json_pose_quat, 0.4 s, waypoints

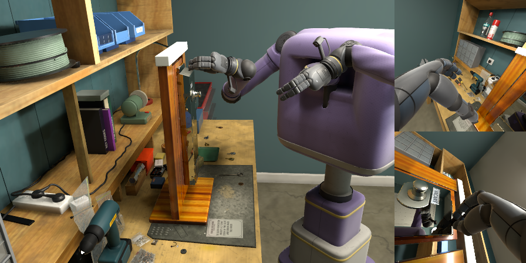R 501 -284 510, 71 -71 1, 60 61 51, 2, tips 15 31 106, 26 48 107, 7 48 107. L 422 39 473, 43 -70 -58, -87 -50 -4, 83, tips 17 11 104, 26 -92 107, 7 -92 107. Camera 1137 591 718, -54 -75 -38, -80 60 -5
{"right": {"position": [0.501, -0.284, 0.510], "rotation": [0.704, 0.433, 0.555, -0.087], "gripper": 0.002, "thumb": [0.015, 0.031, 0.106], "index": [0.026, 0.048, 0.107], "middle": [0.007, 0.048, 0.107]}, "left": {"position": [0.422, 0.039, 0.473], "rotation": [0.214, 0.764, -0.453, 0.407], "gripper": 0.083, "thumb": [0.017, 0.011, 0.104], "index": [0.026, -0.092, 0.107], "middle": [0.007, -0.092, 0.107]}}

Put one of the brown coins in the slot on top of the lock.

{"right": {"position": [0.501, -0.284, 0.506], "rotation": [0.704, 0.433, 0.556, -0.088], "gripper": 0.000, "thumb": [0.017, 0.035, 0.105], "index": [0.026, 0.046, 0.106], "middle": [0.007, 0.047, 0.106]}}
